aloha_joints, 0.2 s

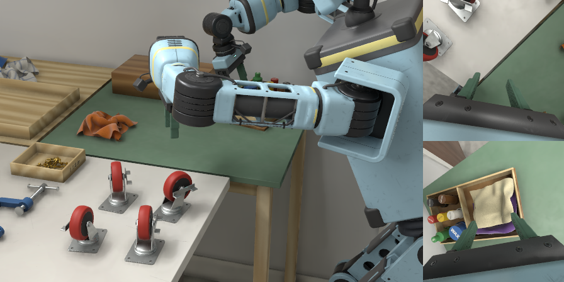R joints 130 38 -113 91 111 -93 56, 490 -248 947, -30 -11 -95, 11 98 -15, 74. L joints 123 34 -94 95 96 -89 -83, 528 156 983, 1 0 -100, 59 -81 1, 58. Torso joints 420. Base. Camera -161 1634 1748, 33 -84 -44, -93 -37 1
[2.152, 0.586, -1.649, 1.659, 1.677, -1.554, -1.447, 0.53, 2.264, 0.655, -1.969, 1.580, 1.929, -1.618, 0.983, 0.67, 0.420, 0.000, 0.000, 0.000]

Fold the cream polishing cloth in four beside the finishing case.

[2.152, 0.586, -1.649, 1.658, 1.677, -1.554, -1.447, 0.53, 2.198, 0.684, -1.941, 1.476, 1.985, -1.618, 0.850, 0.71, 0.420, 0.000, 0.000, 0.000]
